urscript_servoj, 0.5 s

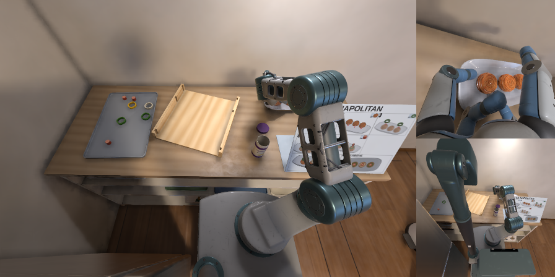R joints 69 -85 46 90 36 13 127, 680 -193 53, 53 -44 -72, -63 -77 1, 55, tips 0 -38 157, 100 0 155, 0 36 160, 24 0 99. Torso joints 522. Base. Head 0 58. Camera 8 163 700, 54 0 -84, 0 -100 0
servoj([1.2075, -1.4916, 0.7946, 1.5718, 0.6294, 0.2340, 2.2156])
rq_move(168)
set_thumb([0.000, -0.038, 0.157])
set_index([0.100, 0.000, 0.155])
set_middle([0.000, 0.036, 0.160])
set_ring([0.024, 0.000, 0.099])
set_torso([0.522])
set_base([0.000, 0.000, 0.0000])
set_head([-0.0015, 1.0042])

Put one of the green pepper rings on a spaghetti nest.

servoj([1.1700, -1.6682, 0.6712, 1.6508, 0.6200, 0.3027, 2.1622])
rq_move(163)
set_middle([0.000, 0.038, 0.158])
set_ring([0.023, 0.000, 0.099])
set_torso([0.520])
set_base([0.000, 0.000, -0.0002])
